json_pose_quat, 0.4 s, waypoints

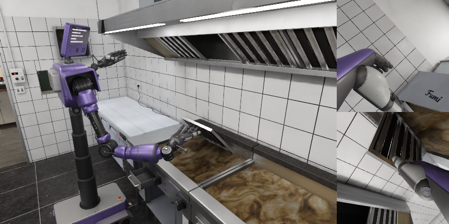R 727 -731 1258, 48 20 86, 77 37 -52, 53, tips 98 182 130, 45 252 169, 8 271 175, -31 254 171, -69 211 155. L 656 437 1712, 61 -77 16, -70 -63 -34, 168, tips 26 18 216, 37 -182 218, 7 -183 219, -22 -184 213, -49 -181 180. Camera -252 -1957 1845, 51 80 -32, 84 -55 -3
{"right": {"position": [0.727, -0.731, 1.258], "rotation": [0.814, -0.220, 0.154, -0.516], "gripper": 0.053, "thumb": [0.098, 0.182, 0.130], "index": [0.045, 0.252, 0.169], "middle": [0.008, 0.271, 0.175], "ring": [-0.031, 0.254, 0.171], "little": [-0.069, 0.211, 0.155]}, "left": {"position": [0.656, 0.437, 1.712], "rotation": [0.207, 0.525, -0.379, 0.733], "gripper": 0.168, "thumb": [0.026, 0.018, 0.216], "index": [0.037, -0.182, 0.218], "middle": [0.007, -0.183, 0.219], "ring": [-0.022, -0.184, 0.213], "little": [-0.049, -0.181, 0.180]}}

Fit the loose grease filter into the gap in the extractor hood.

{"right": {"position": [0.729, -0.728, 1.256], "rotation": [0.806, -0.211, 0.150, -0.532], "gripper": 0.052, "index": [0.048, 0.251, 0.169], "middle": [0.008, 0.268, 0.180], "ring": [-0.031, 0.253, 0.171], "little": [-0.070, 0.215, 0.149]}, "left": {"position": [0.656, 0.437, 1.711], "rotation": [0.207, 0.525, -0.379, 0.734]}}
